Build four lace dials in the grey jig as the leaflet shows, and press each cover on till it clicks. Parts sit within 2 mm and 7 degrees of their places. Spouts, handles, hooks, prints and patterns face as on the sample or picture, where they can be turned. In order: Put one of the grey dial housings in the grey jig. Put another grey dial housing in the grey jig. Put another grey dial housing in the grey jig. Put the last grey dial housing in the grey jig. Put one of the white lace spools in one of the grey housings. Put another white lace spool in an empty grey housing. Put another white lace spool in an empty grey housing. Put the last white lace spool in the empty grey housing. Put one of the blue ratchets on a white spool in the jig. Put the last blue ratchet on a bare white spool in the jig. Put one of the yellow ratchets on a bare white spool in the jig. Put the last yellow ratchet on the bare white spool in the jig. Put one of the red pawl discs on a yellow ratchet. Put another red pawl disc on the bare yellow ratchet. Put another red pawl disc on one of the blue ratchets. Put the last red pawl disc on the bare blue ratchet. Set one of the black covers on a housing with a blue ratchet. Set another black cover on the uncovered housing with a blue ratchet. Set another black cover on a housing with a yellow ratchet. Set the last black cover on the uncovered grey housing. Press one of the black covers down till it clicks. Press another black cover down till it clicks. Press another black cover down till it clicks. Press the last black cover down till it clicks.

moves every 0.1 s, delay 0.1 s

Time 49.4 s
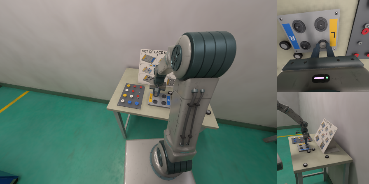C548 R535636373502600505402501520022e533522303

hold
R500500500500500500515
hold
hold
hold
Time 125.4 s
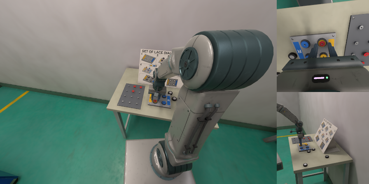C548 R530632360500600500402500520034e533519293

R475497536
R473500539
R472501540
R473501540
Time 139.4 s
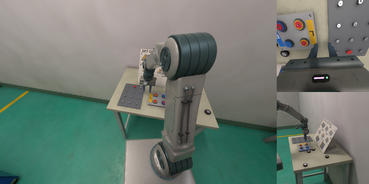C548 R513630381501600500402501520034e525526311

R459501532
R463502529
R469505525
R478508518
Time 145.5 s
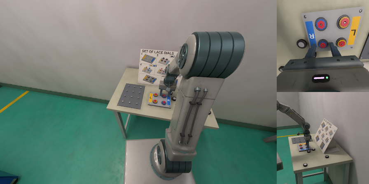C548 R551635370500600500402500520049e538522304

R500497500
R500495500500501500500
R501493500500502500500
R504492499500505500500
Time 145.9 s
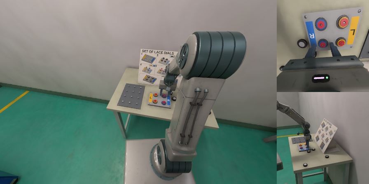C548 R551634370500600500402500521049e538521303

R508493498500511500500
R510494498500515500500
R511496498500517500500
R512497497500518500500
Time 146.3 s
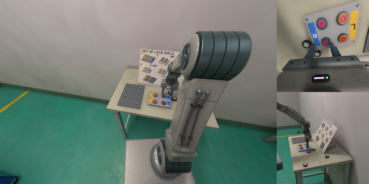C548 R555631369500600500408500539049e538521301

R512499497500519500500
R512499497500518500500
R512499497500518500500
R513499497500518500500
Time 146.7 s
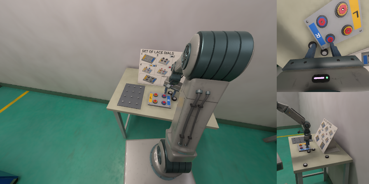C548 R560631368500600500422500562049e539521301

R513500497500519500500
R512501497500518500500
R512502497500518500500
R512502497500518500500
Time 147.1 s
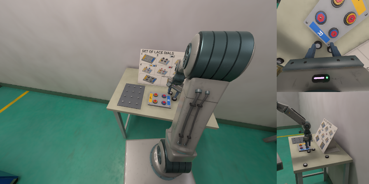C548 R565631367500600500441500581049e539521301

R512502497500518500500
R512503497500517499500
R511505498500516499500
R508507499500512500500
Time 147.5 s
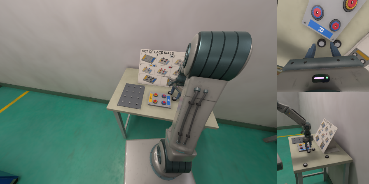C548 R570632366500600500463501593049e540521303

R504508499501506500500
R501507499
R500504500500500500500
R500502500
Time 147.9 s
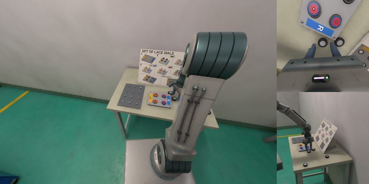C548 R571635365500600500468500595049e540522304

R500501500
hold
hold
hold
hold
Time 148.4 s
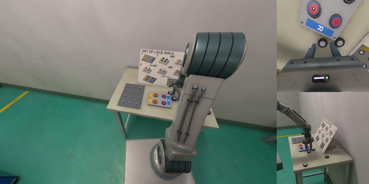C548 R571635365500600500468500595049e540522304

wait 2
R500503500
R500505499
R500508499
R500508499
R500508500
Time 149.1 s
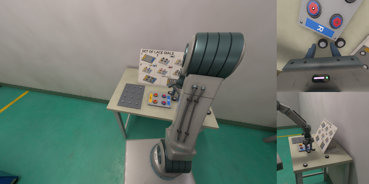C548 R571638365500600500468500595049e540523306

R500506500
R500504500
R500502500
hold
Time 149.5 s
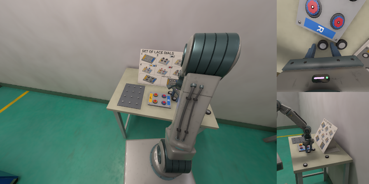C548 R571640365500600500468500595049e540523307

hold
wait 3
R500500500500500500480
hold
hold
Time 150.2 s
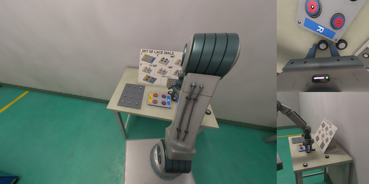C548 R571640365500600500468500595036e540523307

hold
R500499500
R500497500
R499493500
R499490500
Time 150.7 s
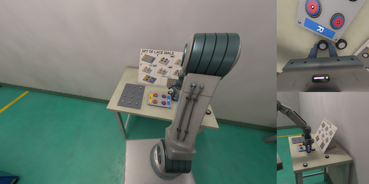C548 R571639365500600500468500595036e540523306

R498487499500497500500
R496486498500494500500
R493485496500491500500
R491487495500488500500
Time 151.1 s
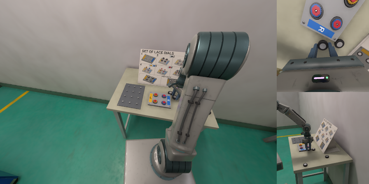C548 R569633364500600500461500592036e540521302

R489489494500485500500
R487491494499484500500
R486493494499483500500
R486495494500481500500
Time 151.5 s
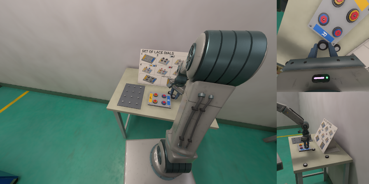C548 R564629362500600500441500581036e539519296

R485497493500481501500
R485498492500481501500
R485500493500480500500
R485500492500480500500
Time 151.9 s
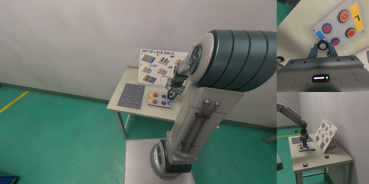C548 R558628359500600500421500561036e538518291

R484501493500481500500
R485501493500481500500
R485502493499481500500
R485503493499481500500
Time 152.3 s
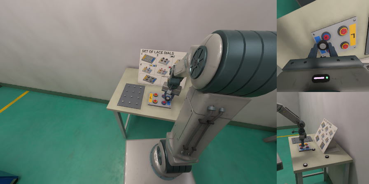C548 R552629356500600500407500536036e537517288

R488505494500484500500
R492507496500489500500
R496507498500495500500
R499506499
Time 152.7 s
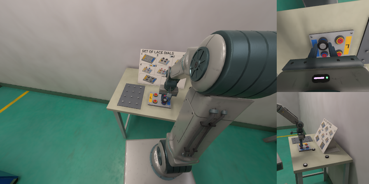C548 R548631354500600500402501520036e537517288

hold
R501501500
hold
hold
hold
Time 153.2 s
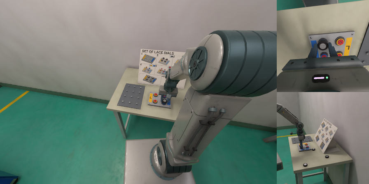C548 R548632354500600500402500520036e537517288

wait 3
R500503500
R500507500
R500508500
R500507500
R500505500
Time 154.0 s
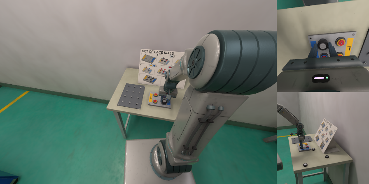C548 R548635354500600500402500520036e537518290

R500503500
hold
hold
hold
